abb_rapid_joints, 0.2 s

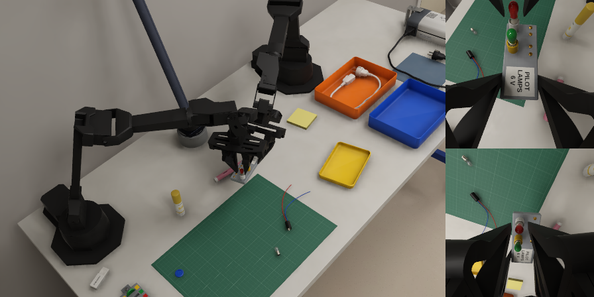R joints 54 20 74 -1 83 -59, 337 -93 159, 4 2 -100, -92 -40 -5, 22. L joints 61 18 93 13 34 158, 307 -22 125, 18 -57 -80, -96 -27 -2, 45. Camera 987 -656 1109, -56 44 -71, 70 71 -11
T_ROB_R: MoveAbsJ [54.2,20.4,74.1,-1.3,83.2,-59.4], vmax, fine, tool0;
T_ROB_R: g_MoveTo 22.3;
T_ROB_L: MoveAbsJ [60.8,17.9,92.6,12.7,33.8,157.8], vmax, fine, tool0;
T_ROB_L: g_MoveTo 44.9;

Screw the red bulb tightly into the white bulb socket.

T_ROB_R: MoveAbsJ [54.2,20.4,74.1,-1.3,83.2,-83.4], vmax, fine, tool0;
T_ROB_L: g_MoveTo 34.9;
